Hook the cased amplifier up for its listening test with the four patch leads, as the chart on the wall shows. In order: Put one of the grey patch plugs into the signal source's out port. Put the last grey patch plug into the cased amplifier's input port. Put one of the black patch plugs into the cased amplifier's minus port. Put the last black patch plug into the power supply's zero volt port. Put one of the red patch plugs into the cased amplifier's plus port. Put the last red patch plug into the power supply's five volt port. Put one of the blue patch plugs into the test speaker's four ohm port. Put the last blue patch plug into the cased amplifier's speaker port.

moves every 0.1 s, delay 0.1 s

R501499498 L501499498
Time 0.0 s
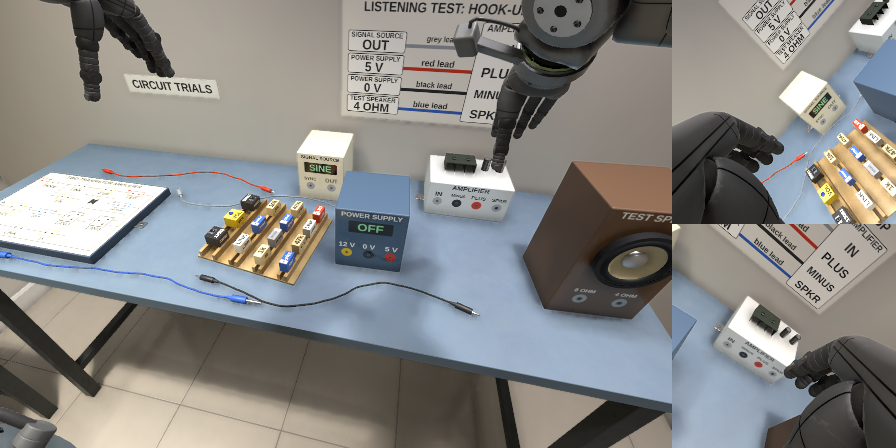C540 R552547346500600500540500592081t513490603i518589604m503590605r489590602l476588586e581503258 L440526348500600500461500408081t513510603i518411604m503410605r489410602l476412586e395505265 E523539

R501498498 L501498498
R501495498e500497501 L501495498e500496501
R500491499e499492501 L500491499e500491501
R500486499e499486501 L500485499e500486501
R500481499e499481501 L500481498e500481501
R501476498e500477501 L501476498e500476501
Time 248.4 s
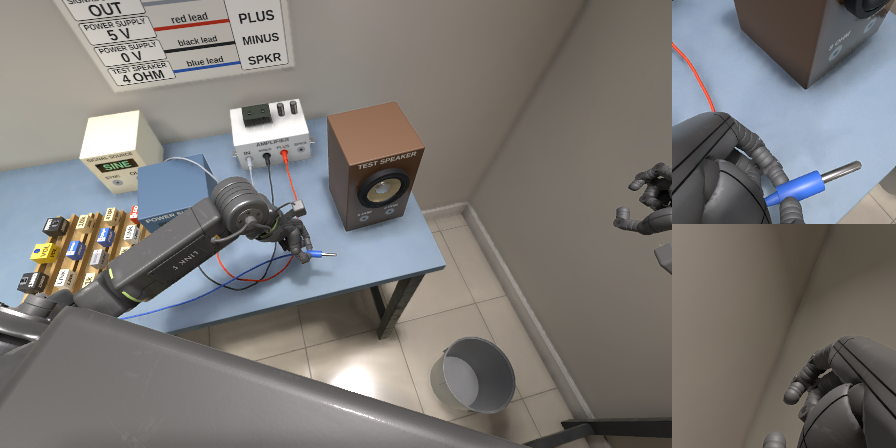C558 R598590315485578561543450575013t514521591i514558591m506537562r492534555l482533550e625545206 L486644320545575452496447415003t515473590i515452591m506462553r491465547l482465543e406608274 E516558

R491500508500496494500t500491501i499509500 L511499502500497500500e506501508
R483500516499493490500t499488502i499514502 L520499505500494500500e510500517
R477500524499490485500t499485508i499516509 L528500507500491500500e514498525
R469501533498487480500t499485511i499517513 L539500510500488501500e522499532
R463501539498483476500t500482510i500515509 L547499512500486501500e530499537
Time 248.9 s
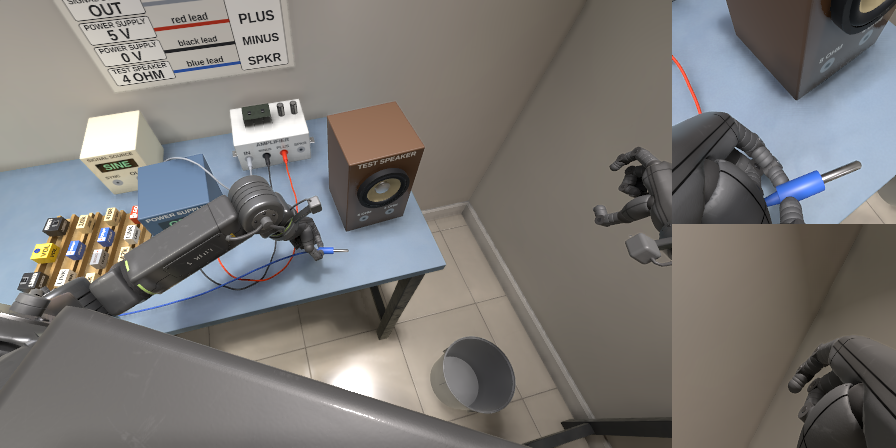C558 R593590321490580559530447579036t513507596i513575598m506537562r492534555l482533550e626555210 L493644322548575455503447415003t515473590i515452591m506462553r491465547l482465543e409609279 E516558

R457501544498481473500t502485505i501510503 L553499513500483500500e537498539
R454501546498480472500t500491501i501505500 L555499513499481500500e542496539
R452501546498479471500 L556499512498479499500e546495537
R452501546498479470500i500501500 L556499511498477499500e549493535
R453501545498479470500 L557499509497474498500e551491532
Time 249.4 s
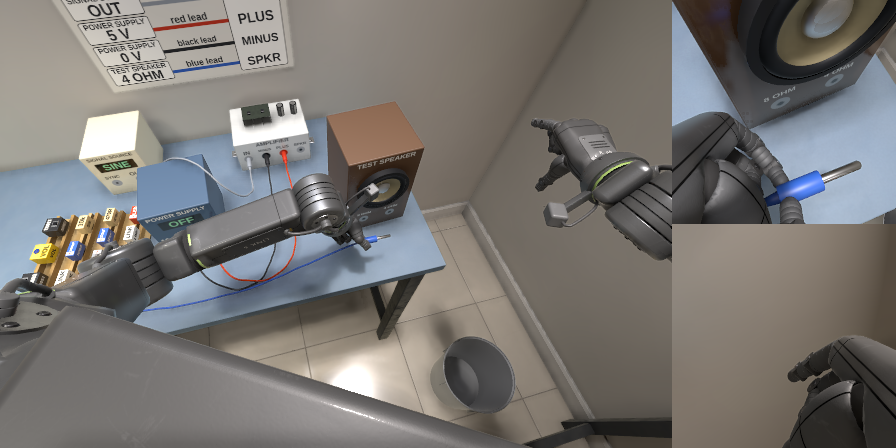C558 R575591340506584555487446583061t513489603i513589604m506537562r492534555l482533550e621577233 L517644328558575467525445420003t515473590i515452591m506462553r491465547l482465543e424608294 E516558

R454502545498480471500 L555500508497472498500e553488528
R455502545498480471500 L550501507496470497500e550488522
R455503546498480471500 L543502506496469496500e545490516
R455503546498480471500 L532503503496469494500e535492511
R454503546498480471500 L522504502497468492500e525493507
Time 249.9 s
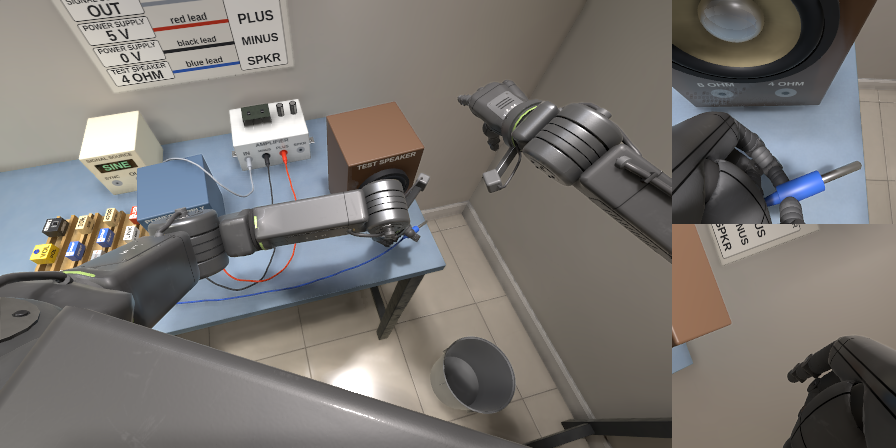C558 R557593360524579556443465574060t513489603i513588604m506537562r492534555l482533550e610577260 L538645332570571490553440440003t515473590i515452591m506462553r491465547l482465543e445604305 E516558

R455502545498480471500 L511505500497468491500e514495505
R455502545498480471500 L503505498497467490500e507496503
R456503544498480471500 L498506497497467489500e504497503
R458503543498481472500 L497506497497467489500e504497503
R463502539498483475500 L497507497497467489500e505497503
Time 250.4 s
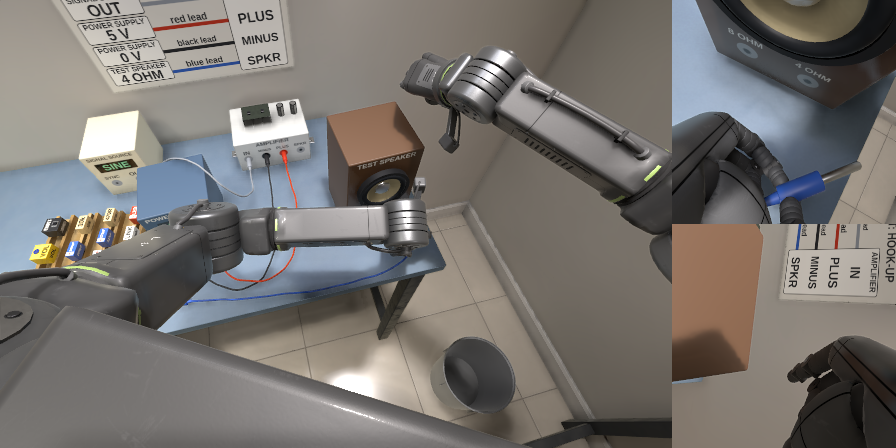C558 R539594379538568562416497554060t513489603i513588604m506537562r492534555l482533550e594568283 L543647333576561522565430471003t515473590i515452591m506462553r491465547l482465543e452601307 E516558

R469502533499485479500 L497507496497467489500e508497502
R478501524499489484500 L498507496497467489500e509496502
R485501516499492489500 L498506496497468490500e511495503
R492500509500496494500 L499506497497472491500e511495503
L499505498498476492500e510496503
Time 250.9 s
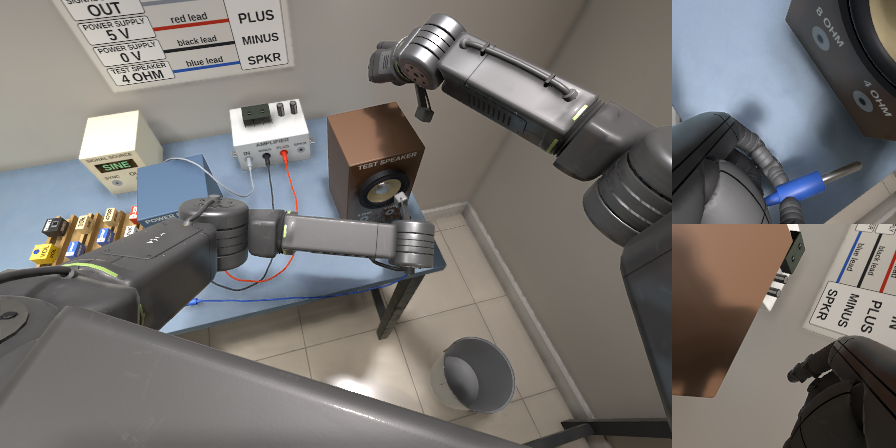C559 R527594391543559568410522537060t513489603i513588604m506537562r492534555l482533550e575559294 L542650333567551554559419505003t515473590i515452591m506462553r491465547l482465543e455600308 E516558

L500503498498482494500e509496503
L499502498499487496500
hold
hold
L500500499500499500500
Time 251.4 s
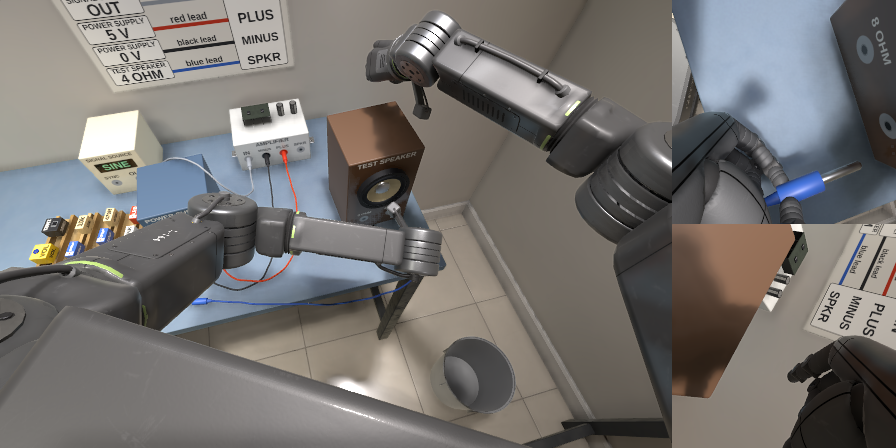C559 R527594392543559569410523537060t513489603i513588604m506537562r492534555l482533550e573559295 L541651333557548567550415518003t515473590i515452591m506462553r491465547l482465543e458599308 E516558

hold
hold
L500499499
hold
hold
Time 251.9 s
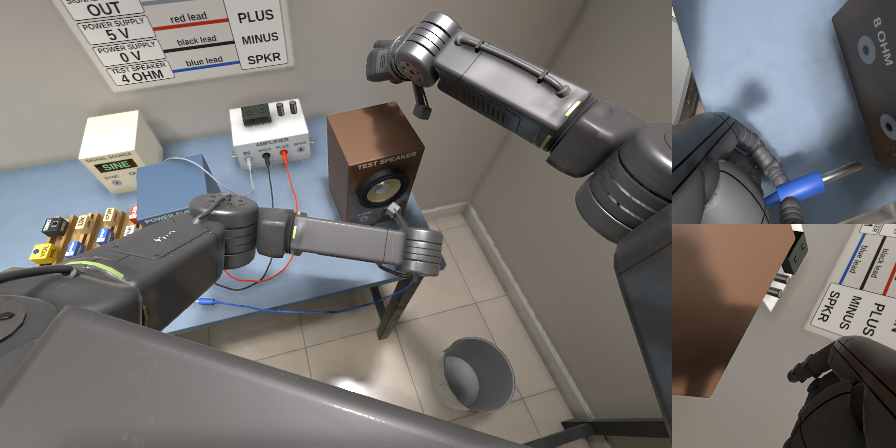C559 R527594392543559569410523537060t513489603i513588604m506537562r492534555l482533550e573559295 L541652333556548567550416518003t515473590i515452591m506462553r491465547l482465543e458599308 E516558

R500499498 L499498499
hold
hold
L500499499
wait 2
R500502498 L496504503e499493506
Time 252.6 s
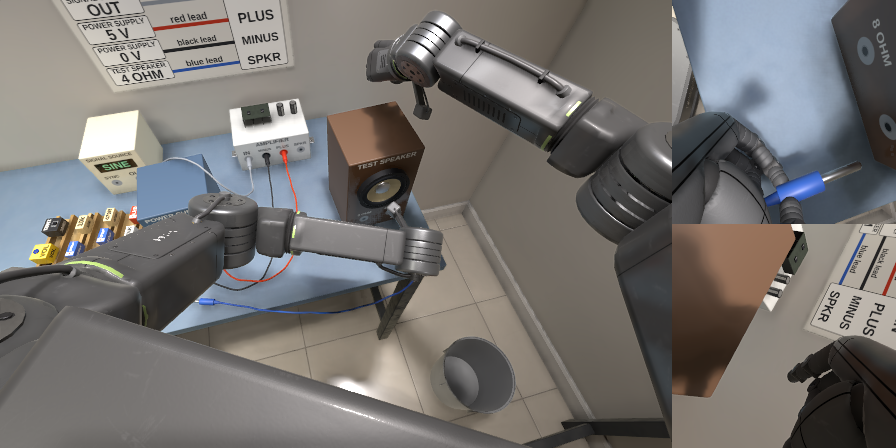C559 R527594392543559569410523537060t513489603i513588604m506537562r492534555l482533550e573559295 L541651333557548567550416518003t515473590i515452591m506462553r491465547l482465543e458599308 E516558

R500506498 L492509507500500499500e497488510
R501512498 L489513511e495486512
R501516498 L489514511e496487510
R501519497 L491510508e498491507
R501520496
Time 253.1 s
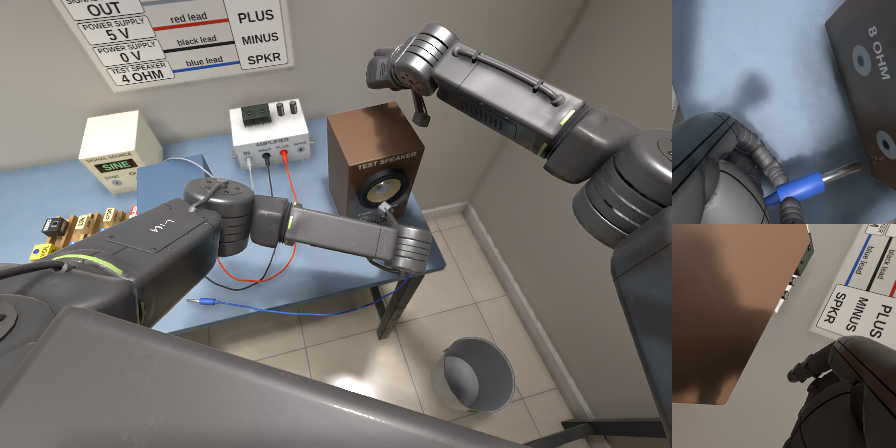C559 R527599392543559569410523537060t513489603i513588604m506537562r492534555l482533550e573561294 L538656336557548567549415518003t515473590i515452591m506462553r491465547l482465543e457595312 E516558

R501518496
R500516496
R500511497 L500499499
R500508497
hold
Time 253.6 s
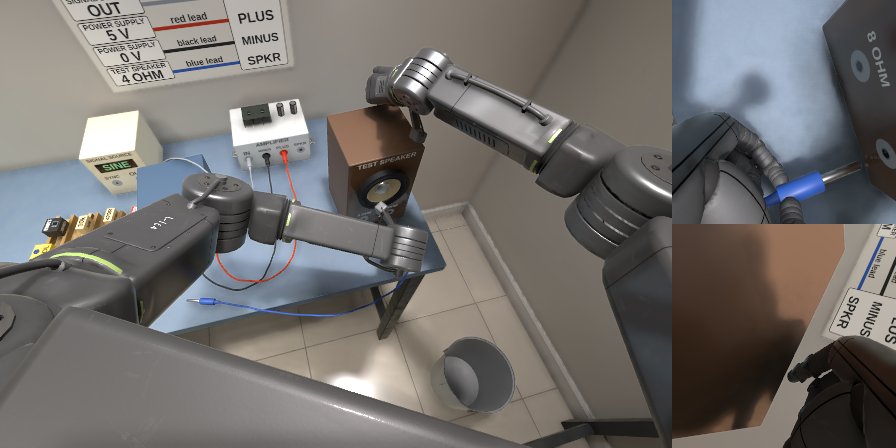C559 R528606391543558569410522537060t513489603i513588604m506537562r492534555l482533550e573565294 L537657337557548567549415518003t515473590i515452591m506462553r491465547l482465543e456594313 E516558

hold
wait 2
L500500501
L499500503e503494504
L498500507500499500500e503491506
L497500509e503490507
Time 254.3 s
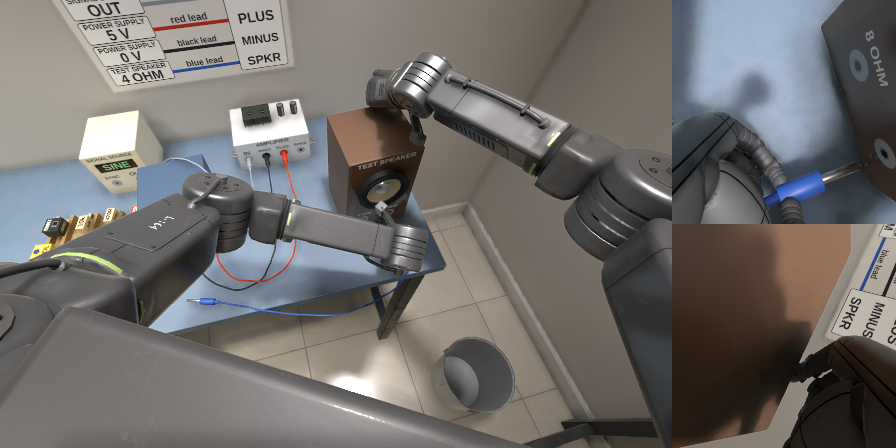C558 R528607391543559569410523537060t513489603i513588604m506537562r492534555l482533550e573565293 L537657338557548567549415518003t515473590i515452591m506462553r491465547l482465543e456594313 E516558

L497500511e504490507
L497500510500499501500e503491506
L497500508e502491505
L498500506e502492504
L498499504e502493504
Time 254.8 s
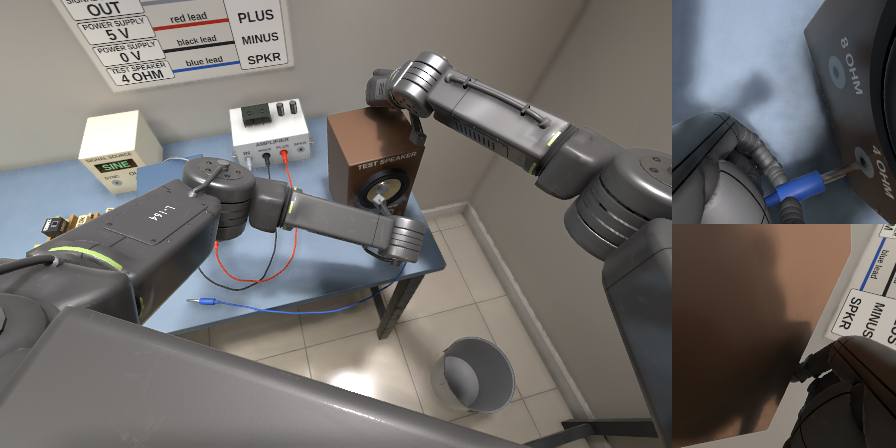C559 R528606391543559569410523537060t513489603i513588604m506537562r492534555l482533550e573565293 L536657342556548568550415519003t515473590i515452591m506462553r491465547l482465543e457589315 E516558

L499499502
hold
hold
hold
L500499500501498500500
L499499501502496501500
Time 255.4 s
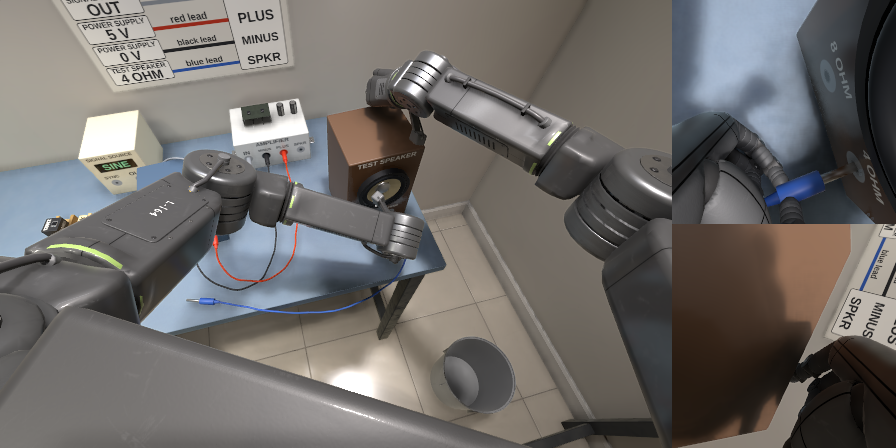C559 R528606391543559569410523537060t513489603i513588604m506537562r492534555l482533550e573565293 L536657343555548568550415519003t515473590i515452591m506462553r491465547l482465543e458588316 E516558

L499499502504492502500e511498499
L499500504506490502500e517495500
L499499504506490502500e518493500
L499499503505492502500e515494500
hold
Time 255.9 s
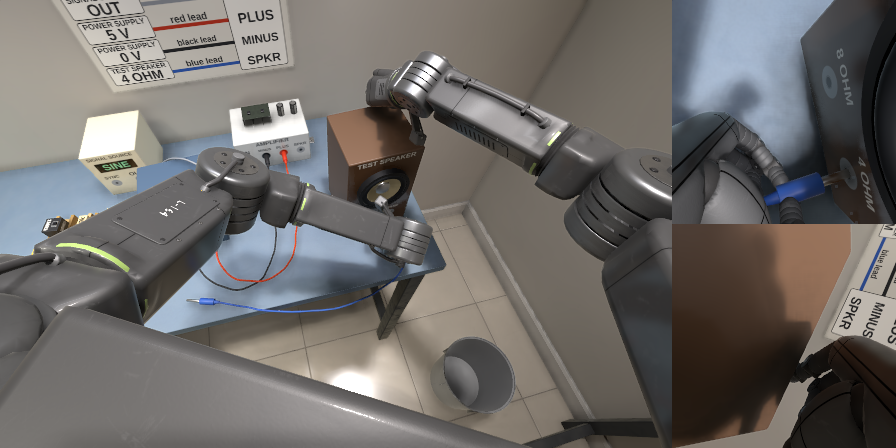C558 R528607391543559569410522537060t513489603i513588604m506537562r492534555l482533550e573565294 L535657345545544577550415520003t515473590i515452591m506462553r491465547l482465543e463586316 E516558

hold
L499499501501499500500
hold
hold
hold
R500499497 L498499501t501484492i503515491r500499500e501496502
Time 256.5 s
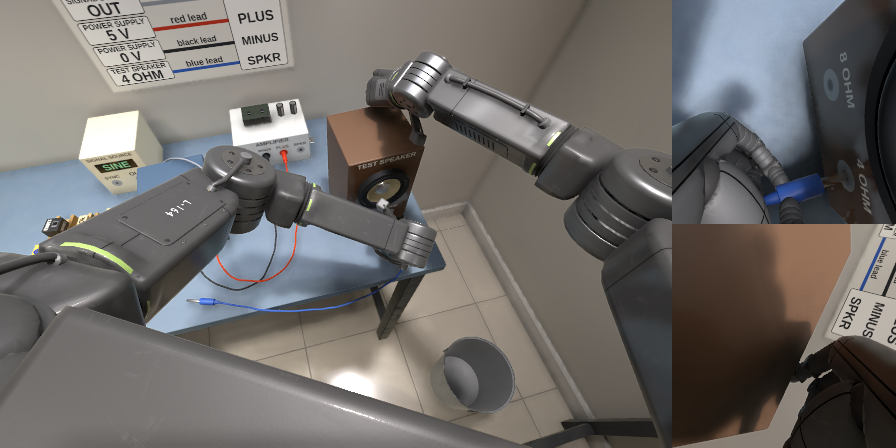C558 R528607391543559569410522537060t513489603i513588604m506537562r492534555l482533550e573565294 L535657345543543579550415519003t515473590i515452591m506462553r491465547l482465543e464586316 E516558

R500499496 L498500502t502483491i504517490e502494503
R501500495 L498499505499501500500t502482490i504517489e502491504
R501500495 L497499507e501491504
R501500495 L496498509499501500500i504518488e499492504
L496499511500501500500
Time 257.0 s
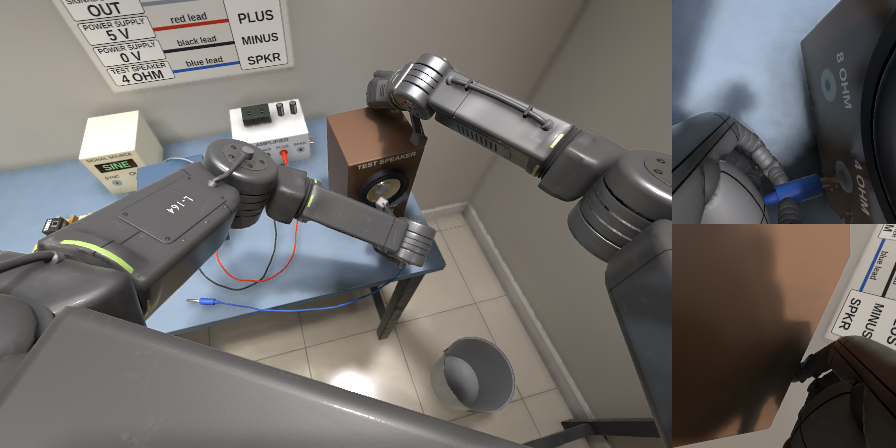C558 R528607390543559569410522537060t513489603i513588604m506537562r492534555l482533550e574566293 L535657347544544578550416520002t514472590i515452592m506462553r491464547l482465543e465583318 E516558

R500501498 L497499511
R499501498 L496498513500501500500
R499502497 L496498513
L496498513
R500502497 L496498512
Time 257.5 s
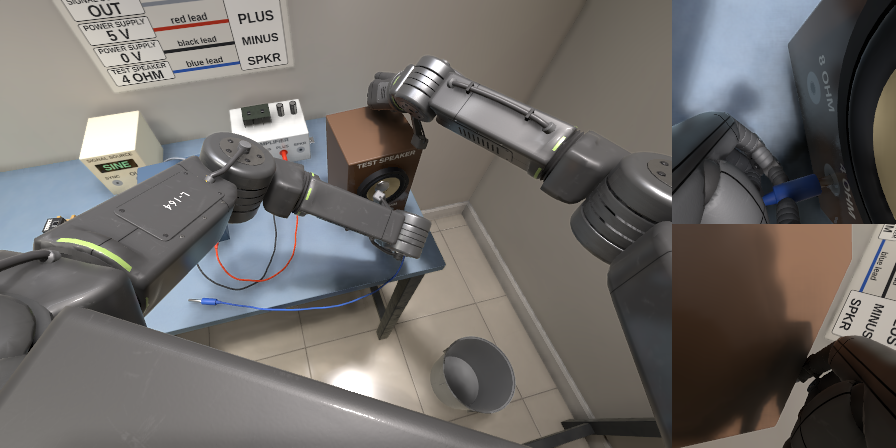C558 R528607389543558569410522537061t513489603i512589604m506537562r492534555l482533550e575566293 L534657349545545577550416520002t513472589i515451592m506462553r491464547l482465543e464582319 E516558

L497499509
hold
Ri504500500
Ri504499501
hold
Ri505499501
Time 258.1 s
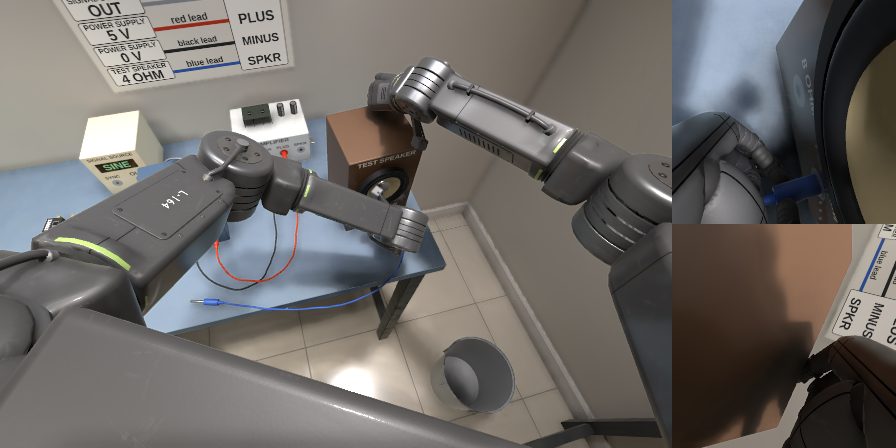C558 R529607389543559569410522538061t513489603i511589603m506537562r492534555l482533550e575566293 L533657351545545577550416520002t513472589i515452592m506462553r491464547l482465543e464582319 E516558

hold
Ri505499501 L499498505
R500502497i505498501 L498498506
R500503496i505498501 L498498507
Ri505498501
Ri506499501
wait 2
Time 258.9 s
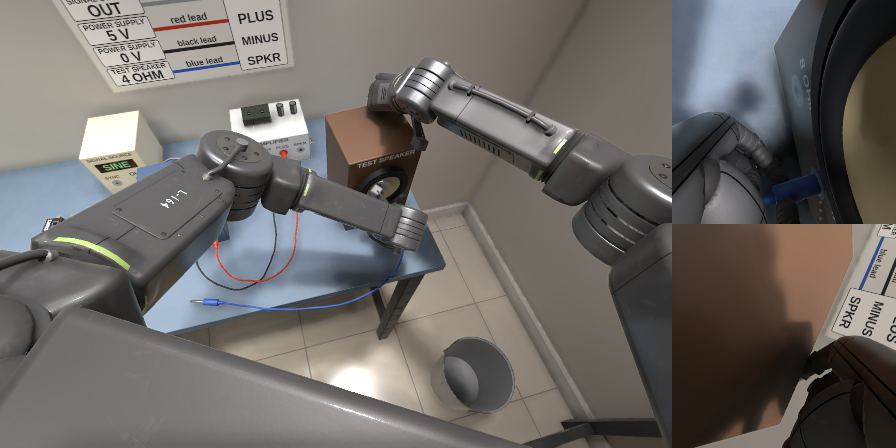C558 R529607389543559568410521538062t513489603i511591603m506537562r492534555l482533550e576566293 L533657352545545577550416520002t513472589i515451592m506462553r491464547l482465543e464582319 E516558

Ri507496502
hold
Ri507496502
hold
Ri508496502 Lr500500499
R499502498 L499499502t503485493i503515491m500500501r500500501l500500501
R498501500 L500499499t502494498i501505496m500501505r500500503l501502502
R498500501i508496502 L500499498t501503500i499496499m500501507r500502506l501501504
R498500501i507496501 L500499498t501505501i499493500m500500505r500501504l500501506
R498500501i505496501 L500499498t501506501i499493501m500500505l500501506
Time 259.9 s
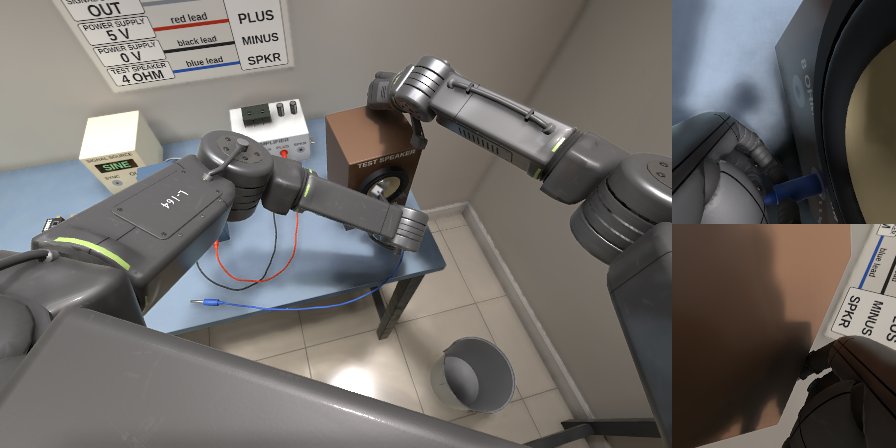C558 R528607390543559568410521538060t513489603i515587604m506537562r492534555l482533550e575566293 L533657352545544578550415519003t514472590i515450591m506464557r491465550l482467545e464582319 E516558

R498501501i504497501 Lr500500502
R498500501i504498501 Lt500501500i500499500l500500503
R499500502i502498501 Lm500500502r500500502l500500501
L499498498i500501500
Ri500498500 L498495494m499500502l501500499
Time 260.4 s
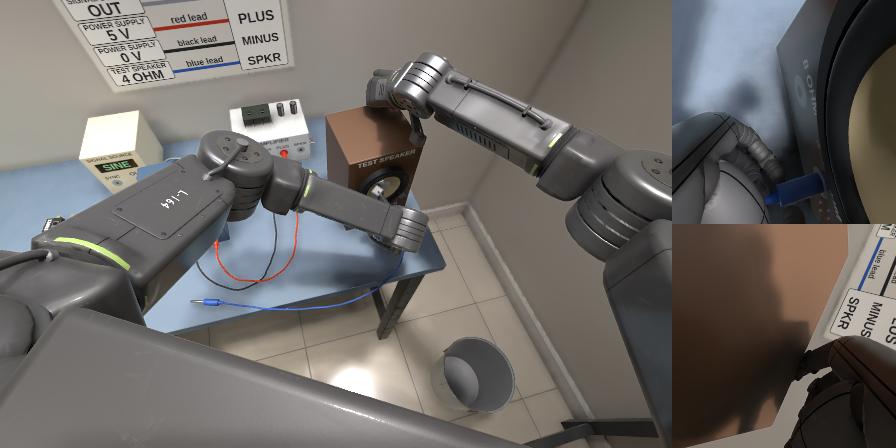C558 R528606391542559569410522537057t513490603i519582606m506537562r492534555l482533550e573566294 L534656351545544577550416519011t514477590i514444592m506464562r491466554l482468551e464582319 E516558

Ri499498500 L496490489m499500501r500501501
Ri498499500 L494485482
Ri498500500 L492482479m500500499e492488507
Ri498500500 L491481477e495481509
Ri498499500 L492483480e497482508
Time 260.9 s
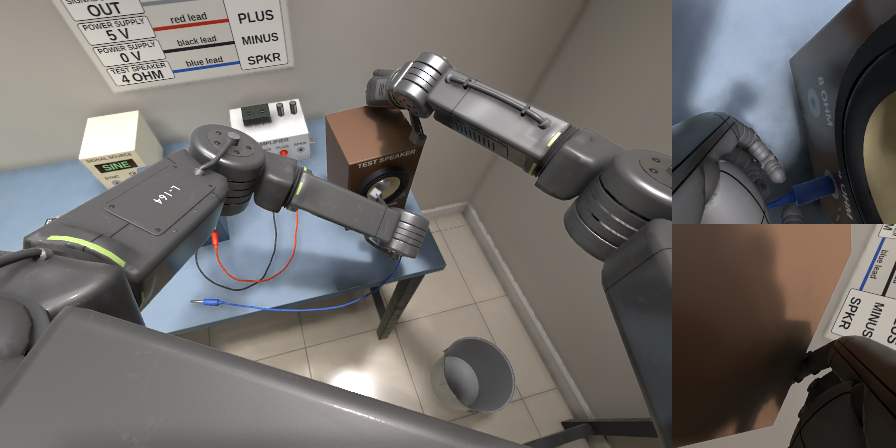C558 R528607391543559569410522537057t513490603i516581606m506537562r492534555l482533550e573566293 L532652346545544577550416519010t514477590i514444592m505464563r492466556l482468550e461580320 E516558

Ri498499500 L494487484e498487505
Ri497503499 L496492490
Ri498507498
Ri499508498 L499498497
hold
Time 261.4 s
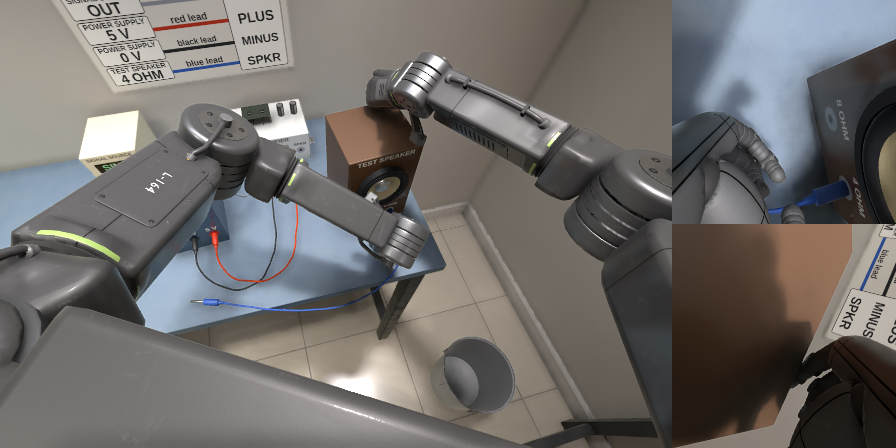C559 R528607391543559569410523537059t513490603i513585605m506537562r492534555l482533550e573566293 L529647341545544577550416519010t514477590i514444592m505464562r492466556l482468550e460575322 E516558

hold
hold
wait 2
R499492499
R499484500
R499472500
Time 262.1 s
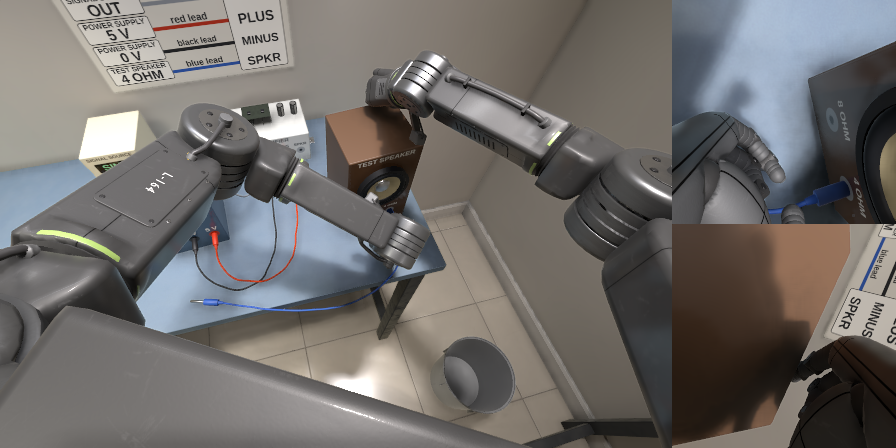C559 R528605391543559569410523537060t513490603i513589604m506537562r492534555l482533550e573565294 L529647340545544577550416519010t514477590i514444592m505464562r492466556l482468550e460575322 E516558

R499465500
R499465500
R499472500
R500482500
hold
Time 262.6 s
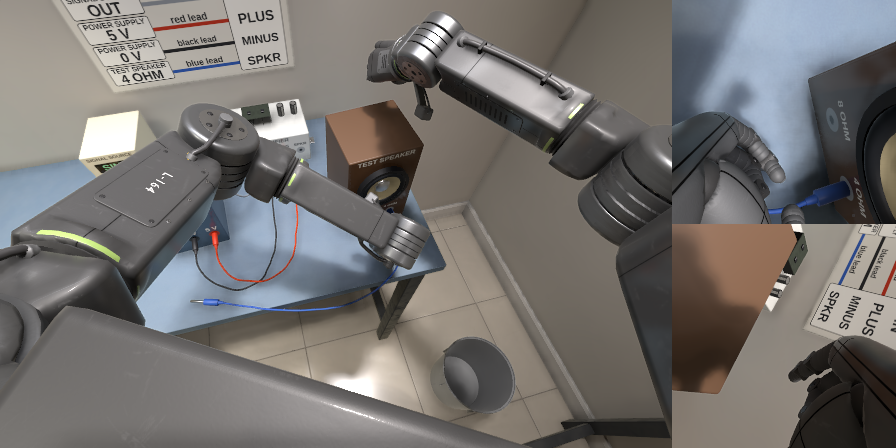C558 R528593392543559569410523537060t513490603i513589604m506537562r492534555l482533550e574559295 L529647340545544577550416519010t514477590i514444592m505464562r492466556l482468550e460575322 E516558

hold
hold
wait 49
R503499494500502502500t500508501i500492501 L498494497500501500500t500503500i500497500e500491503
R508498488500505505500t500511498i500486494 L496487493500503500500t499508500i499491500e500482506
R517496479500509509500t500514492i500484488 L494477489500505500500t497514502i498486500e493478508
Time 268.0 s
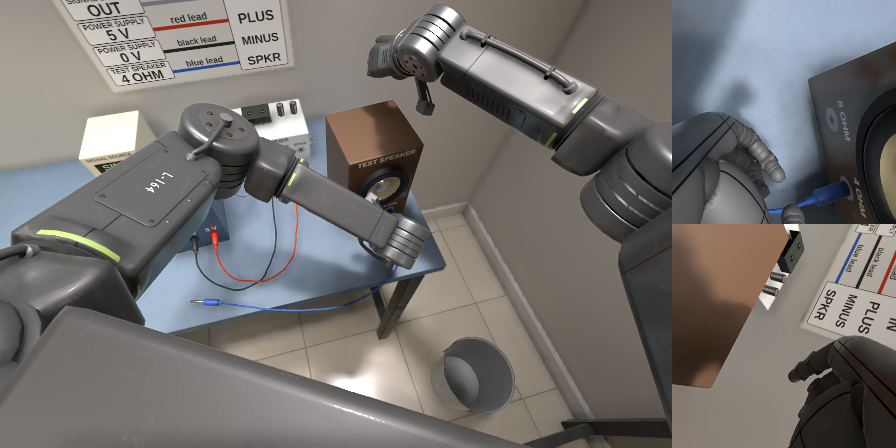C559 R528592392543559569410522537058t513491603i513587604m506537562r492534555l482533550e574558294 L529647340545544577550416519011t514477590i514444592m505464562r492466556l482468550e460574322 E516558

R525495471500513513500t500513487i500488487e536505484 L490467485500506500500t498511501e484479508
R533494462499518517500t500511489i501490493 L485457485500509500500e474473509
R537495454499522521500t500511494i501490498 L478450488500511500500
R539500449499525523500t501510498i501495500 L470447494500512500500
R538505446499526524500t501505499i501495500 L463446501500512500500
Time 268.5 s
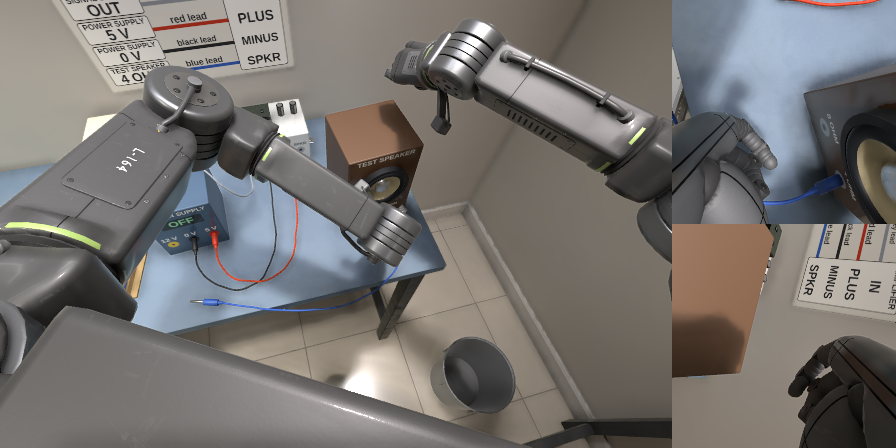C559 R540590377543569558418502558023t513514591i514562592m506537562r492534555l482533550e594563284 L523631335555545571552415513031t512491591i513430592m505464562r492466556l482468550e448560327 E516558

R536513444499526524500i500496500 L457447509501513500500
R532519443499527525500 L452449516501513500500e429459487
R530525443499527525500t500501500i500498500e530529454 L450451520501513500500e426460479
R528529443499527525500t500503500 L451453520500512500500e429465472
R527531442499526524500t499501500i500498499 L456457518500511500500e437472469
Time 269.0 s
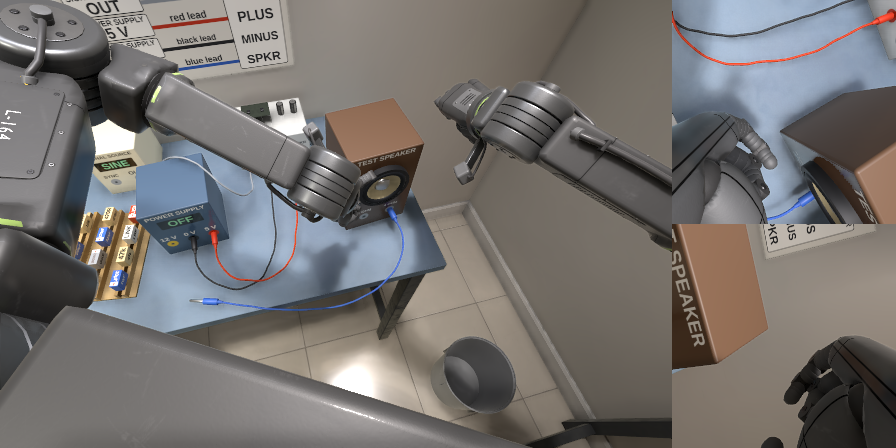C559 R554597354534584542449478584017t514518590i514558592m506537562r492534555l482533550e609574265 L505609340567544560553415503031t512491591i513430592m505464562r492466556l482468550e419542321 E516558

R527532441499526524500t500505499i501494498m500500498r500500498l501500499 L462464515500509500500
R527533441499526525500t500501500i500499500m499500500r500499500l501499500 L472472512500507500500
R528533442499527525500t501501500i500502501 L481480509500505500500
R528533442498527525500m500500501r500500501 L489488505
R528533441498526525500
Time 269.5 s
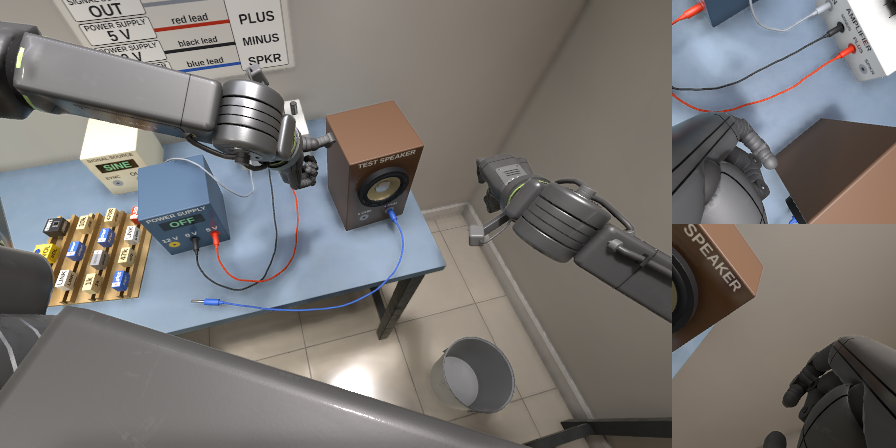C558 R564612329516593532494468595013t514521590i515556592m505536562r492533555l482532550e617583241 L492597345573545551553415497031t512491591i513430592m505464562r492466556l482468550e403538312 E516558

R528533441499526525500
R527533440499526524500
R527533440499526524500
R527533441498526524500
R526533441498526525500 L500500499
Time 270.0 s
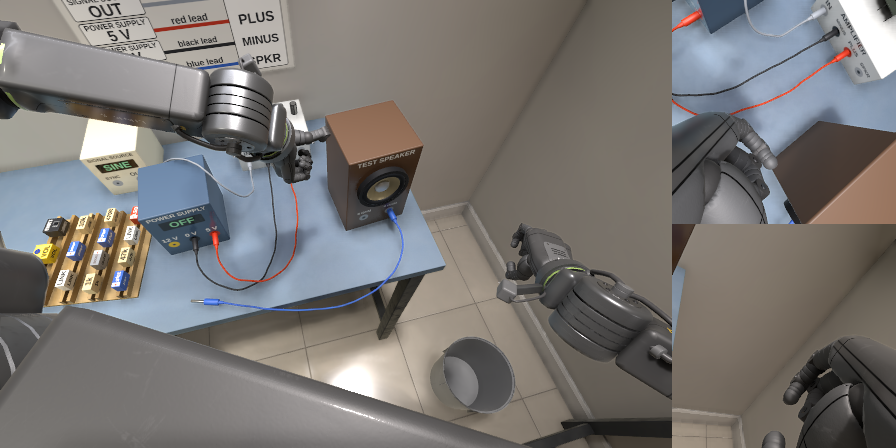C558 R575626305493595530540475588013t515521590i515557592m505537562r492534555l482532550e623575216 L491596346574545551553415497031t512491591i513430592m505464562r492466556l482468550e403538311 E516558

R526532443499525524500
R523529448499523522500
R520524455499519518500
R515518466499515514500
R510513476499511510500
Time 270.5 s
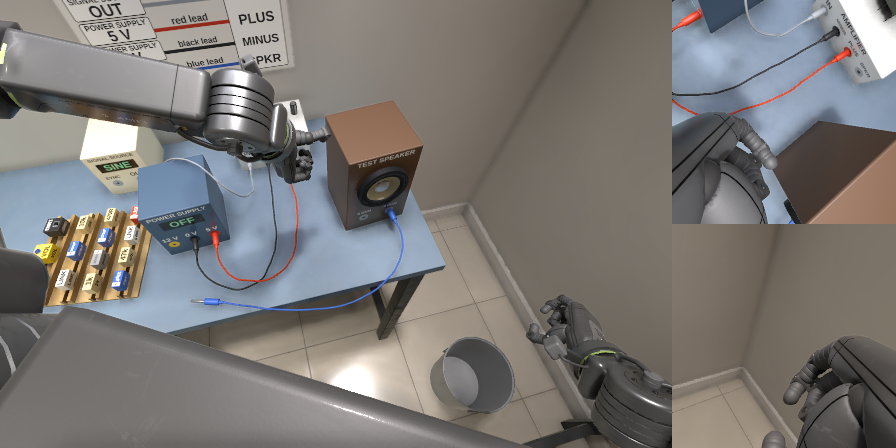C558 R585638284473590534571494570013t515521590i515557592m505537562r492534555l482532550e625560206 L491596346574545551553416497031t512491591i513430592m505464562r492466556l482468550e403538312 E516558

R505507486
hold
hold
R500500499
hold
hold
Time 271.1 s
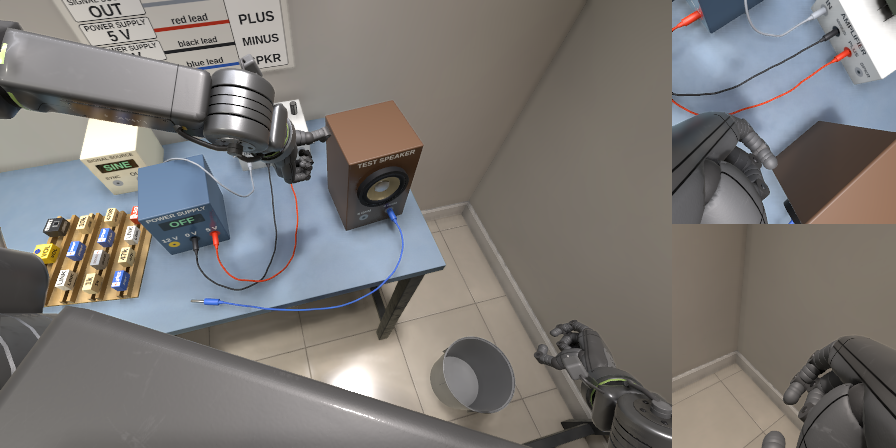C558 R586640279470588536576500565013t515521590i515557592m505537562r492534555l482532550e625558205 L491596346574545551553416497031t512491591i513430592m505464562r492466556l482468550e403538312 E516558

hold
hold
R499499500 L498500499
hold
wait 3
B499502504
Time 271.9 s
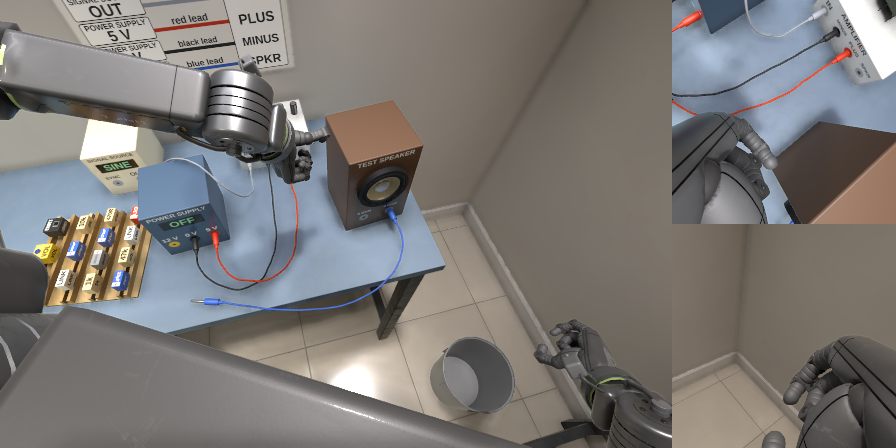C558 R586640279470588536576500565013t515521590i515557592m505537562r492534555l482532550e625559205 L491596346574545551553416497031t512491591i513430592m505464562r492466556l482468550e403538312 E516558

B498509515
B495518531
B493527547
R494498500 B490533559
B489538566
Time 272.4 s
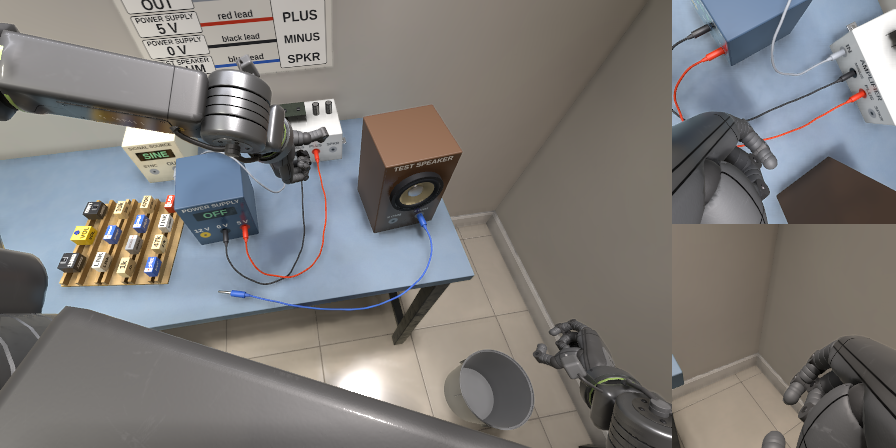C558 R585641279470588536576500565013t515521590i515557592m505537562r492534555l482532550e625559202 L490596346573545551554416497031t512491591i513430592m505464562r492466556l482468550e404539313 E516558

B488540570
B488539569
B489536563
B491530553
B493523541
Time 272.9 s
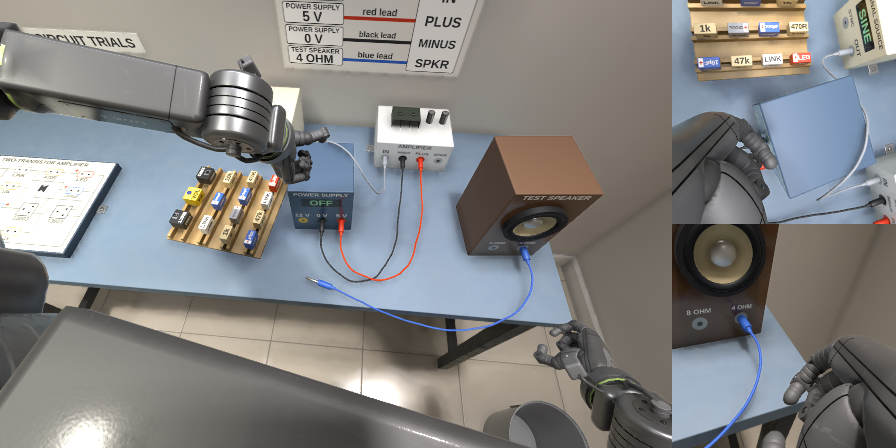C558 R587640279470588536576500565013t515521590i515557592m505537562r492534555l482532550e627559202 L491596346574544551553415497031t512491591i513430592m505464562r492466556l482468550e407538313 E516558

B496514525
B499506511
B501506512
B502514525
B504523541
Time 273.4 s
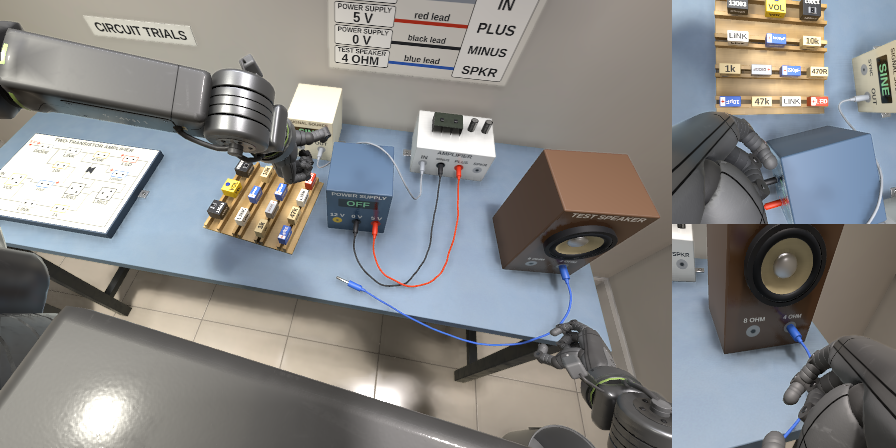C558 R585641280469588536576500565013t515521590i515557592m505537562r492534555l482532550e622559206 L490596346573545551554416497031t512491591i513430592m505464562r492466556l482468550e400539313 E516558

B505531555
B505537565
B505540570
B505540570
B505538566
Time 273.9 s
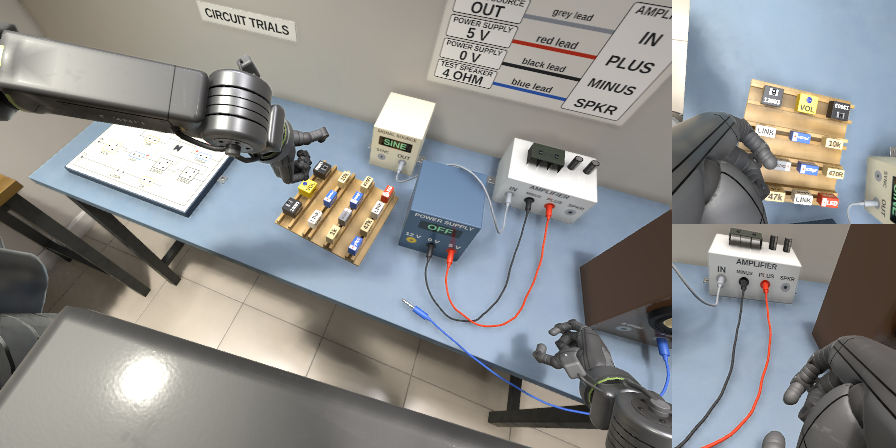C559 R586640279470588536576500565013t515521590i515557592m505537562r492534555l482532550e627559200 L491597346574545551553415497031t512491591i513430592m505464562r492466556l482468550e407539312 E516558

B504534559
B504527548
B503519534
B502510518
hold
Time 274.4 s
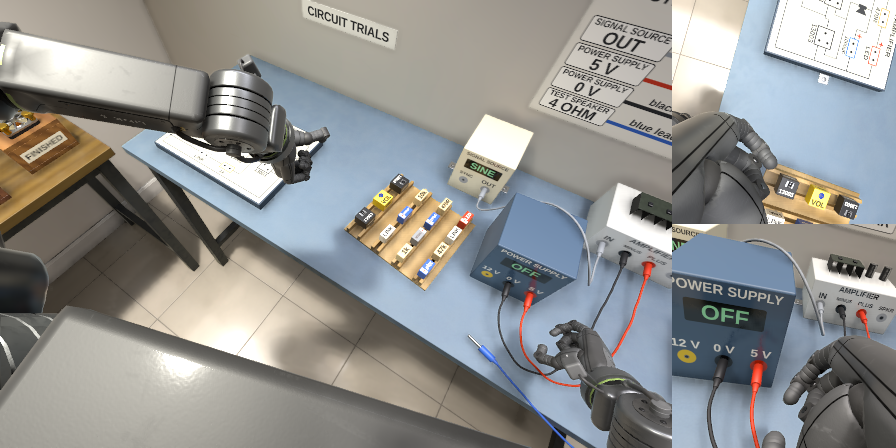C559 R587640279470589536576500565013t515521590i515557592m505537562r492534555l482532550e627559203 L492597346574544551553415497031t512491591i513430592m505464562r492466556l482468550e405538311 E516558

hold
hold
hold
hold
hold
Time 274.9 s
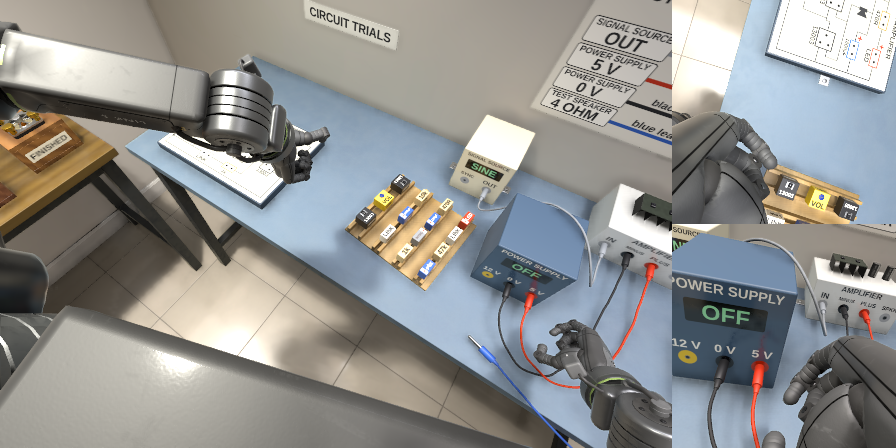C558 R586641279470588536576500565013t515521590i515557592m505537562r492534555l482532550e625559205 L491596346574545551553416497031t512491591i513430592m505464562r492466556l482468550e402538312 E516558

hold
hold
hold
E491499
E470497
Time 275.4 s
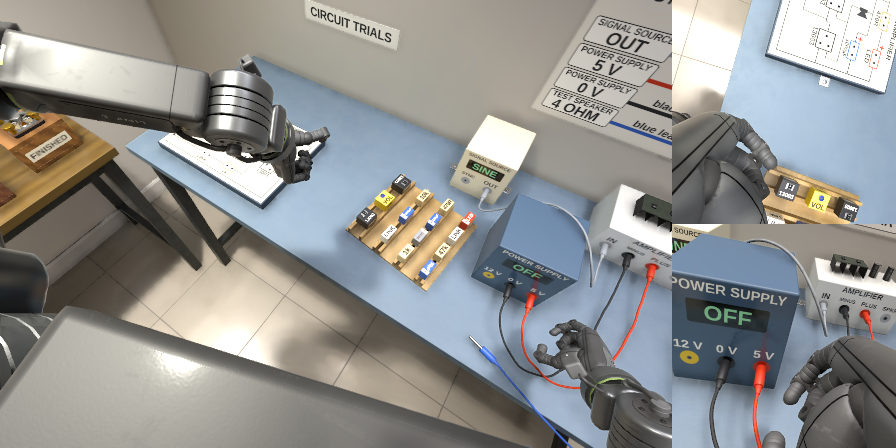C558 R586641280470588536576500565013t515521590i515557592m505537562r492534555l482532550e625559206 L490596346573545552553416497031t512491591i513430592m505464562r492466556l482468550e402539311 E515558

E438494
E405492
E377489
E359488
E351487
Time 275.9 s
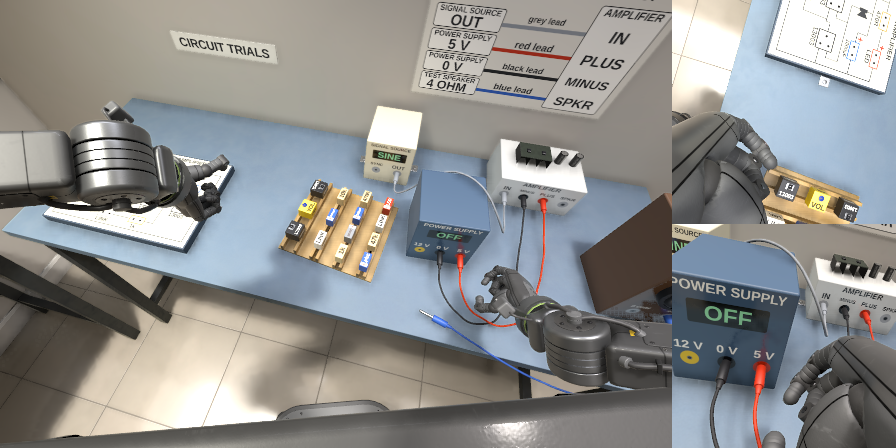C556 R559641310458588520543500590013t515521590i515557592m505537562r492534555l482532550e625559259 L445597332546545577550416519031t512491591i513430592m505464562r492466556l482468550e379539265 E491556

E355488
E371489
E398491
E433494
hold
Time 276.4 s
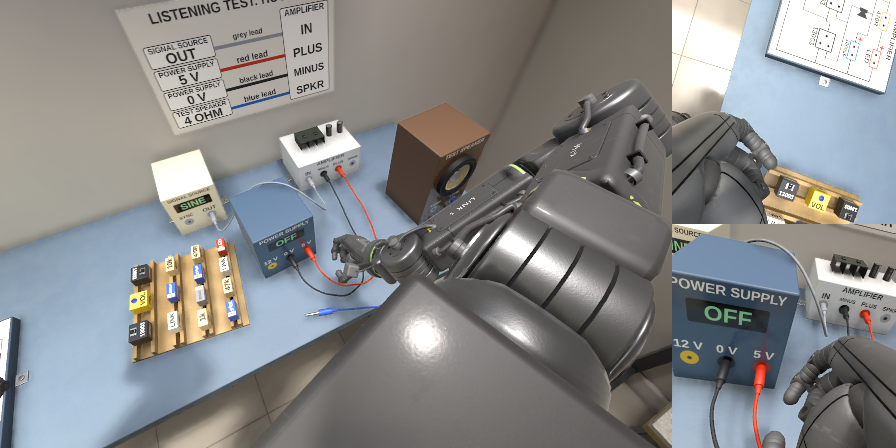C553 R492642330455588487472500596013t515521590i515557592m505537562r492534555l482532550e575561335 L392598270483545588525416547031t512491591i513430592m505464562r492466556l482468550e387540176 E450552

hold
hold
hold
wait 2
R501500498
R501506494501500499500
